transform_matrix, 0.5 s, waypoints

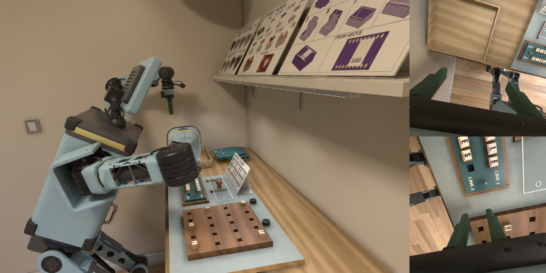R 380 -127 109, 0 0 -100, 100 -1 0, 32. L 358 394 353, 0 0 -100, 0 -100 0, 110. Base. Camera 326 -1093 554, 14 96 -24, 98 -16 -8
right matrix: 0.014 1.000 0.000 0.380 1.000 -0.014 0.005 -0.127 0.005 0.000 -1.000 0.109; gripper: 0.032
left matrix: 1.000 0.000 0.002 0.358 0.000 -1.000 0.000 0.394 0.002 0.000 -1.000 0.353; gripper: 0.110
base: 0.000 0.000 0.000

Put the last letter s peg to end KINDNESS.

right matrix: 0.022 1.000 -0.004 0.370 1.000 -0.022 0.003 -0.289 0.003 -0.004 -1.000 0.091
left matrix: 1.000 0.000 0.000 0.358 0.000 -1.000 0.000 0.394 0.000 0.000 -1.000 0.352
